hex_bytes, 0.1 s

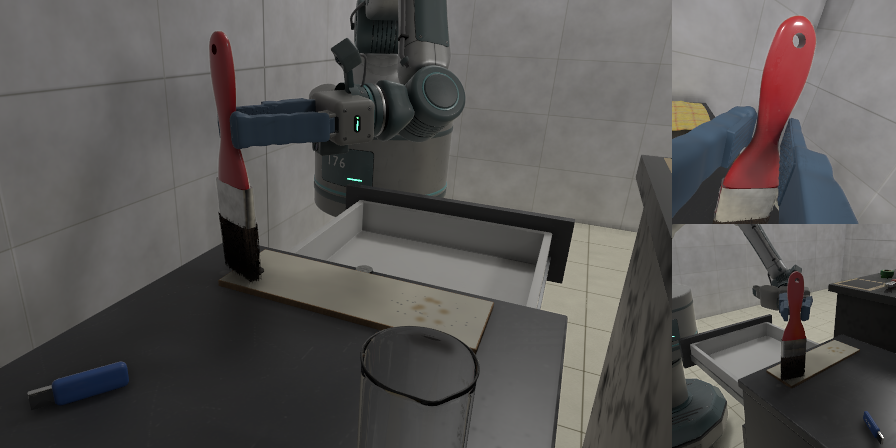R -112 104 562, -92 5 -39, -39 -2 92, 27. Camera 293, 1 36 93, 100 -3 0

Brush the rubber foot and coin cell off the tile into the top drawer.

7E1800800800800800DDA
